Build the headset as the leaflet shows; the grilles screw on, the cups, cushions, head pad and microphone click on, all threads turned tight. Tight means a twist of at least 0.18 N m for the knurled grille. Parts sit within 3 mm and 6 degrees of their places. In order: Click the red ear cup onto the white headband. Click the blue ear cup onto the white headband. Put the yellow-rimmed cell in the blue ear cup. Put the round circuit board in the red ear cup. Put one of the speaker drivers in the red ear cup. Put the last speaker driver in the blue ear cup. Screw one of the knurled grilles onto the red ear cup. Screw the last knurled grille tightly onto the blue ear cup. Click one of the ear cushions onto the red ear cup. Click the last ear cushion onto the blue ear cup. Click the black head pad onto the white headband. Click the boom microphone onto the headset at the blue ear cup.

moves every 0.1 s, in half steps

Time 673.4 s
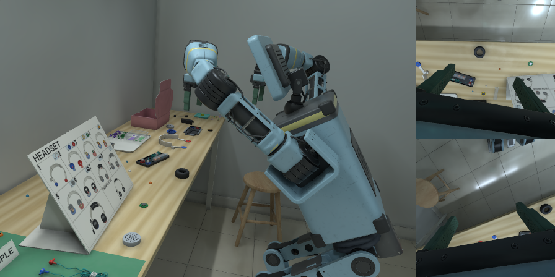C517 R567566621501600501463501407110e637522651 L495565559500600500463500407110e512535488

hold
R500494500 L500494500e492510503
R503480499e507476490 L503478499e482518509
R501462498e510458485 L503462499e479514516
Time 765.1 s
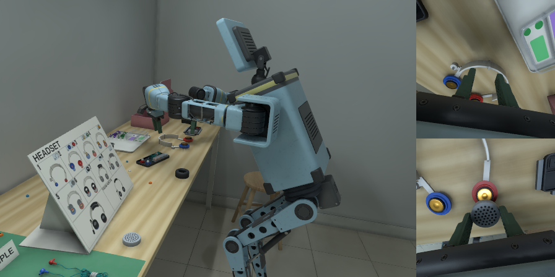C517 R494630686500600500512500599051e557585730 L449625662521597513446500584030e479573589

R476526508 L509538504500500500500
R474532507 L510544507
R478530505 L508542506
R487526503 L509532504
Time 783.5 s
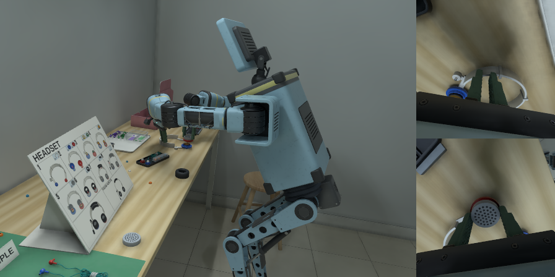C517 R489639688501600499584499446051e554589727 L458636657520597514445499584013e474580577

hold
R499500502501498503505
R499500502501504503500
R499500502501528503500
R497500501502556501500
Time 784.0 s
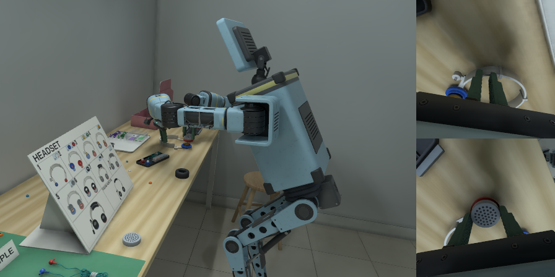C517 R489640687500600499581499441051e555590727 L458636657520597514445499584014e474580577

R496500503502572501500
R496500503500576500505e498502499
R496500503500576500500
R496500503500570500500
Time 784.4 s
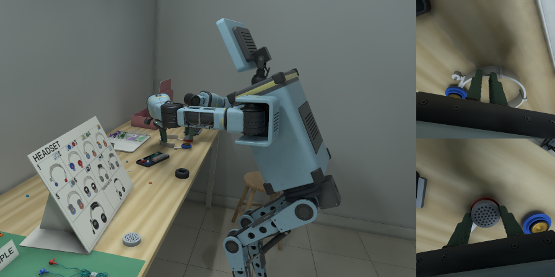C517 R489640687500600500541500409052e555591727 L458636657520597514445499584014e474580577

R496500503499546502500
hold
R499500502500506500500
R499500502501502498505
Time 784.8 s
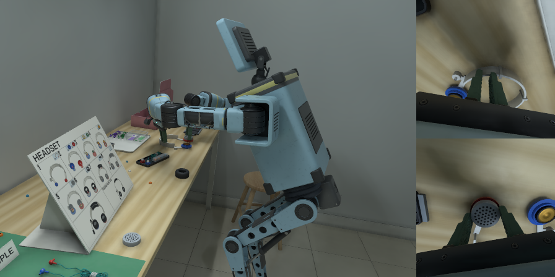C517 R489640688499600500522500403051e555592726 L458636657520597514445499584014e474580577

hold
R500500500
hold
hold
R500500500500502500490
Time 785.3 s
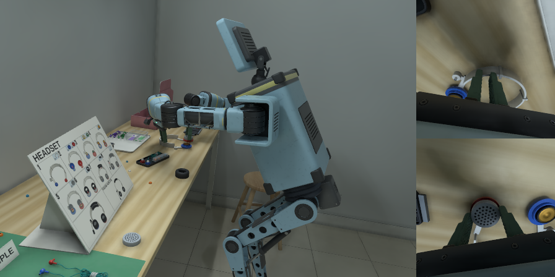C517 R489640688500600500522500402051e555592726 L458636657520597514445499584014e474580577

R500500500500494500500
R500500500500456500500
R500498500500414500500
R501498498502390501500e498482504
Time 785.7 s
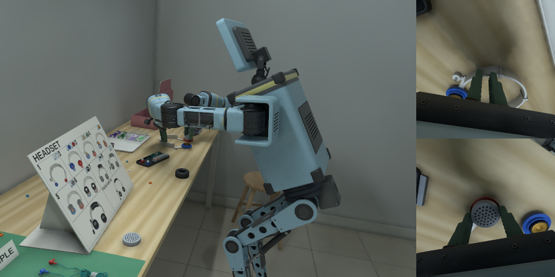C517 R488640688500600500558500418050e555591726 L458636657520597514445499584013e474580577

R501500498502386501500
R501500498502386501500
R500502500502388501500
R500502500500390500500e498486504
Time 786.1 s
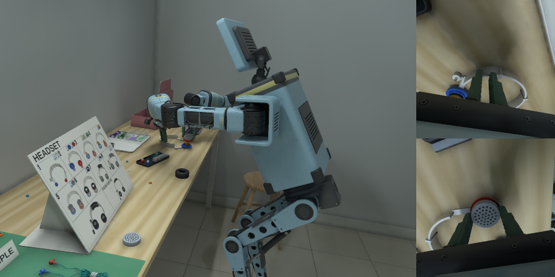C517 R489639688500600500599500489051e554588727 L458636657520597514445499584014e474580577

R500502500500392500500
R498500499500392500500
R498500499502392501500
R498500499501392503500e501488503
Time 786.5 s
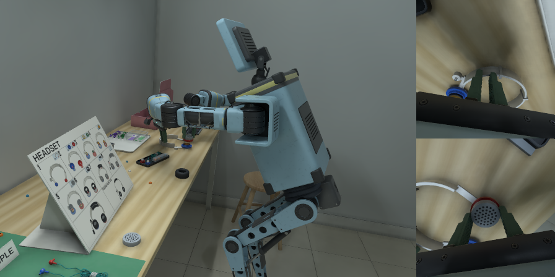C517 R489639688500600501577499564051e554586727 L458636657520597514445499584014e474580577

R498500499499392502500
R498500499500390500500
R498500499500390500500
R498500499499392502500e499490502
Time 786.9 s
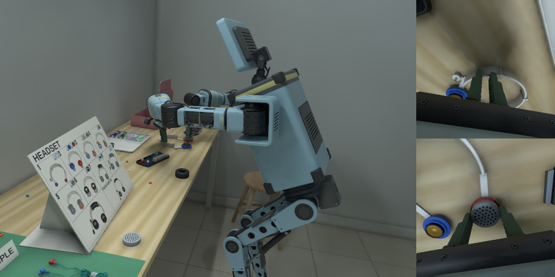C517 R489639688501600500506500600051e554584728 L458636657520597514445499584013e474580577

R498500499499400502500
R498496499499436502500
R498494499500476500500
R498494499
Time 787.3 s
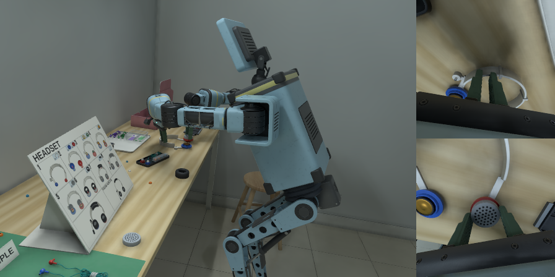C517 R489638688500600500468500595051e554582728 L458636657520597514445499584014e474580577

hold
hold
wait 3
R497502501
hold
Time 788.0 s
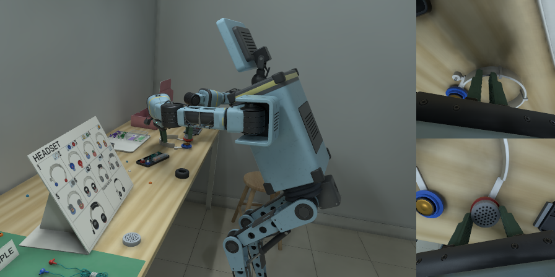C517 R488638688500600500469500595051e554582728 L458636657520597514445499584013e474580577

R499500502
R499500502
hold
hold
R500504500
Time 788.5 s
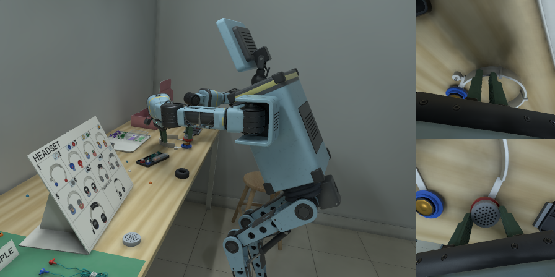C517 R488638688500600500469500595051e554582728 L458636657520597514445499584013e474580577

R500508500
hold
hold
hold
R498508499
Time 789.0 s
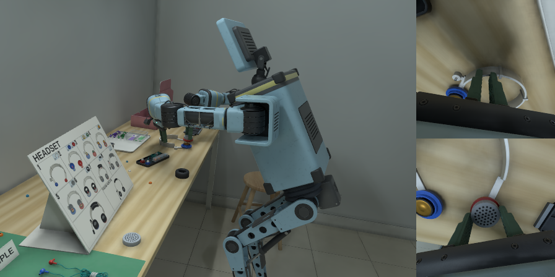C517 R489639688500600500469500595051e554583728 L458636657520597514445499584014e474580577

R498514499
R498522499
R500528500
R500530500
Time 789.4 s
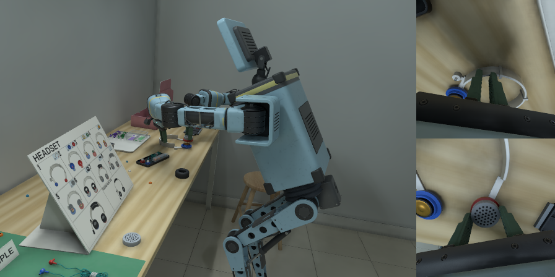C517 R489640688500600501469499595051e554583728 L458636657519597514445499584014e474580577

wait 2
R499520502
R499512502
R499506502
R499500502
